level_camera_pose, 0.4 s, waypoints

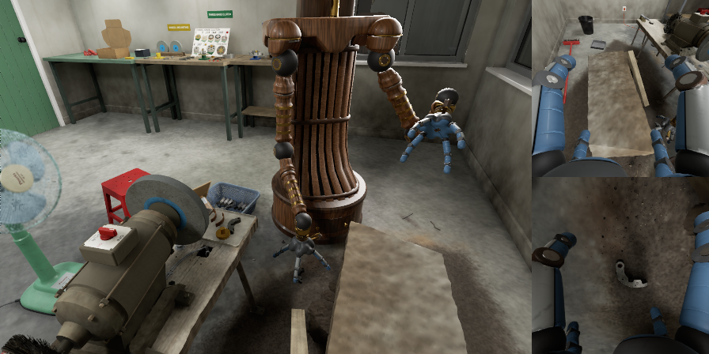R 158 1149 1083, 0 100 0, -32 0 -95, 195, tips 0 -109 179, 143 0 160, 0 109 179, -142 0 160. L 592 456 957, -47 50 -73, -75 -66 3, 195, tips 0 110 179, 110 0 179, 0 -110 179, -110 0 179. Base. Camera 1215, -1 50 87, 100 2 0
R539787521500600500468500405195t500500500i500500500m500500500r500500500 L648614489453550427425434503195t500500500i500500500m500500500r500500500 B500500500

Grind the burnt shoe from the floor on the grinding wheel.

R539787521500600500468500405175t500512500i503500497m500488500r496500497
